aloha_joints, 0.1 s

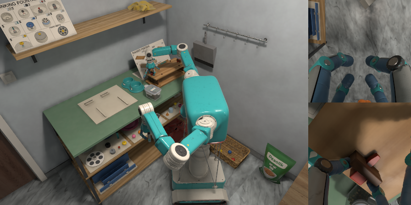R joints 62 104 -63 90 -76 88 52, 382 -603 129, -4 -3 -100, -65 76 0, 33, tips 0 -22 123, 92 0 112, 0 25 123, -93 0 112. L joints 96 79 -60 120 -64 101 -109, 368 273 239, 0 -1 -100, -100 -8 0, 29, tips 0 21 123, 21 0 123, 0 -21 123, -21 0 123. Torso joints 351. Base. Camera 261 1081 1167, 6 -77 -64, -100 -1 -7
[1.672, 1.386, -1.050, 2.091, -1.121, 1.757, -1.911, 0.23, 0.000, 0.021, 0.123, 0.021, 0.000, 0.123, 0.000, -0.021, 0.123, -0.021, 0.000, 0.123, 1.089, 1.819, -1.093, 1.564, -1.330, 1.528, 0.904, 0.26, 0.000, -0.022, 0.123, 0.092, 0.000, 0.112, 0.000, 0.025, 0.123, -0.093, 0.000, 0.112, 0.351, 0.000, 0.000, 0.000]

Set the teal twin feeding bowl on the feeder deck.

[1.672, 1.386, -1.050, 2.091, -1.121, 1.757, -1.911, 0.23, 0.000, 0.021, 0.123, 0.022, 0.000, 0.123, 0.000, -0.021, 0.123, -0.022, 0.000, 0.123, 1.089, 1.819, -1.093, 1.564, -1.330, 1.528, 0.904, 0.20, 0.000, -0.019, 0.122, 0.093, 0.000, 0.112, 0.000, 0.020, 0.121, -0.093, 0.000, 0.111, 0.351, 0.000, 0.000, 0.000]
